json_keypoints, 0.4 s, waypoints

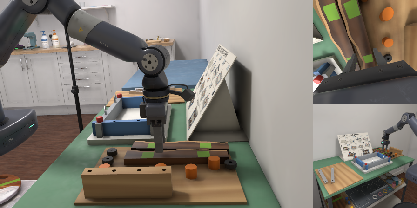R 649 -94 62, 0 0 -100, 2 -100 0, 51. Base. Camera 736 -790 379, -12 95 -28, 99 11 -7
{"arm": {"points": [648.8, -94.4, 182.4, 648.7, -58.8, 62.4, 649.8, -129.9, 62.3]}, "base": [0.0, 0.0, 0.000]}

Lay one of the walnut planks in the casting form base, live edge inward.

{"arm": {"points": [649.3, -94.5, 145.2, 648.8, -58.8, 25.2, 650.0, -130.0, 25.2]}, "base": [0.0, 0.2, 0.000]}
